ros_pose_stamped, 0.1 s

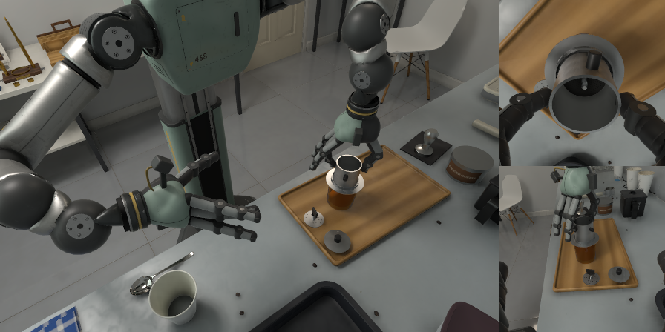R 480 -231 264, 16 97 -19, 99 -16 0, 126, tips 0 -76 145, 23 103 129, 0 74 147, -23 103 129. L 527 71 145, 0 -1 -100, 81 58 0, 52, tips 0 38 145, 23 -78 145, 0 -32 146, -23 -77 145. Base. Camera 793 -413 661, -57 42 -71, 63 77 -5
right_pose: {position: {x: 0.4800, y: -0.2307, z: 0.2643}, orientation: {x: -0.589, y: -0.500, z: -0.483, w: 0.412}}
right_gripper: {position: 0.1261}
right_thumb: {thumb_x: 0.0000, thumb_y: -0.0756, thumb_z: 0.1450}
right_index: {index_x: 0.0230, index_y: 0.1028, index_z: 0.1290}
right_middle: {middle_x: 0.0000, middle_y: 0.0737, middle_z: 0.1467}
right_ring: {ring_x: -0.0230, ring_y: 0.1029, ring_z: 0.1290}
left_pose: {position: {x: 0.5265, y: 0.0711, z: 0.1450}, orientation: {x: 0.456, y: 0.890, z: -0.004, w: 0.004}}
left_gripper: {position: 0.0522}
left_thumb: {thumb_x: 0.0000, thumb_y: 0.0384, thumb_z: 0.1447}
left_index: {index_x: 0.0230, index_y: -0.0784, index_z: 0.1452}
left_middle: {middle_x: 0.0000, middle_y: -0.0315, middle_z: 0.1462}
left_ring: {ring_x: -0.0230, ring_y: -0.0775, ring_z: 0.1450}
base: {forward: 0.0000, left: 0.0000, turn_left: 0.000}

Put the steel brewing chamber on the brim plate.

right_pose: {position: {x: 0.4801, y: -0.2305, z: 0.2643}, orientation: {x: -0.589, y: -0.500, z: -0.484, w: 0.412}}
right_thumb: {thumb_x: 0.0000, thumb_y: -0.0753, thumb_z: 0.1451}
right_index: {index_x: 0.0230, index_y: 0.1031, index_z: 0.1286}
right_middle: {middle_x: 0.0000, middle_y: 0.0736, middle_z: 0.1468}
right_ring: {ring_x: -0.0230, ring_y: 0.1031, ring_z: 0.1286}
left_pose: {position: {x: 0.5264, y: 0.0707, z: 0.1454}, orientation: {x: 0.456, y: 0.890, z: -0.004, w: 0.003}}
left_gripper: {position: 0.0545}
left_thumb: {thumb_x: 0.0000, thumb_y: 0.0403, thumb_z: 0.1449}
left_index: {index_x: 0.0230, index_y: -0.0780, index_z: 0.1454}
left_middle: {middle_x: 0.0000, middle_y: -0.0323, middle_z: 0.1462}
left_ring: {ring_x: -0.0230, ring_y: -0.0780, ring_z: 0.1453}
